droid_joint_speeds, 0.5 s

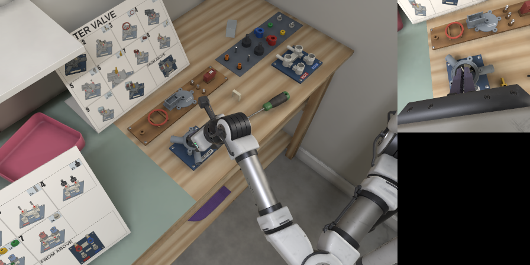R joints -98 75 79 123 111 73 -22, 690 251 76, 59 -1 -80, -1 -100 0, 4. Torso joints 611. Base. Camera 299 631 931, 38 -39 -84, -71 -70 0

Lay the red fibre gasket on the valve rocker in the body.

[0.01, 0.02, -0.02, 0.00, -0.02, 0.01, 0.00, 0.85, 0.000, 0.000, 0.000, 0.000]
